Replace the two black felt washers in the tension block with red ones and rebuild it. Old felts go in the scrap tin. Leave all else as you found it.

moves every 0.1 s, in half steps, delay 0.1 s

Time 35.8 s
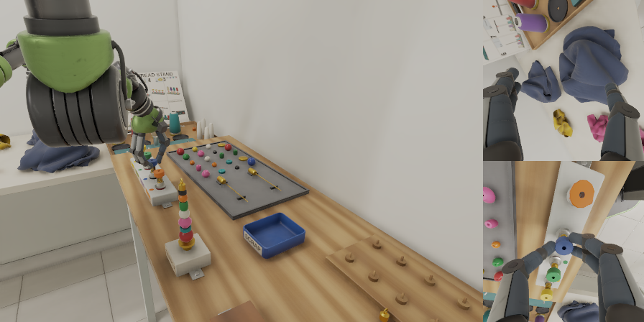C524 R437582440500600498453498412019t500481645i512516646m488517646e450520341 L338565506495583556491555417126t500575645i512426647m488426647e348518403

R499494499504398501500m500492497
R499490499504436501500
R500488497t500512495i500492497m500493497
hold
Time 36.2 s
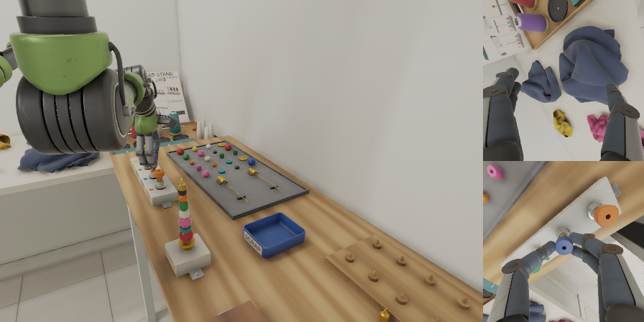C524 R437582440500600500497500400019t500481645i512517646m488517646e451521337 L338565506495583556491555417126t500575645i512426647m488426647e348518403

hold
hold
R500494497t500510497i500493498m500494498
R500498497t500504499i500498499m500498499
R500500497t500499500i500501500m500501500
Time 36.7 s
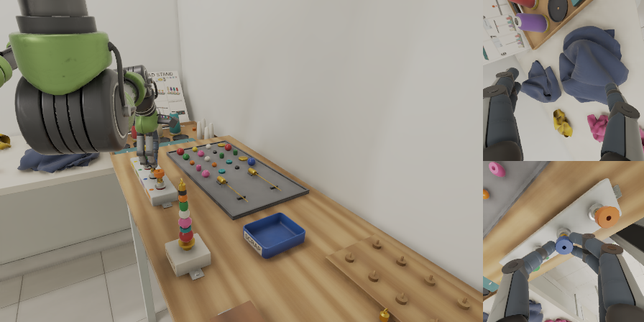C524 R437582440500600500498500400020t500480645i512517646m488518646e451521337 L338565506495583556491555417126t500575645i512426647m488426647e348518403

R500502497500506500500t500498500i500502500m500502500
R500502497500540500500t500497500i500503500m500503500
R500502497499578501500
R500500497500606500500t500498500m500502500
